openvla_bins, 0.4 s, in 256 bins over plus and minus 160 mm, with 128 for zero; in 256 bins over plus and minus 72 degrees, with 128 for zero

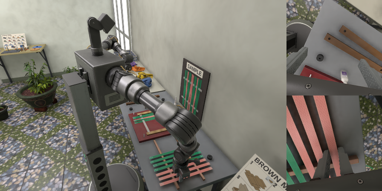R 206 467 937, 3 86 51, 30 48 -83, 18. L -142 -70 1564, 3 86 51, 82 -31 48, 110. Base. Camera 908, -3 -86 -51

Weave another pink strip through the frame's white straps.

116 98 133 128 128 128 40 128 128 128 128 128 128 255 128 128 128
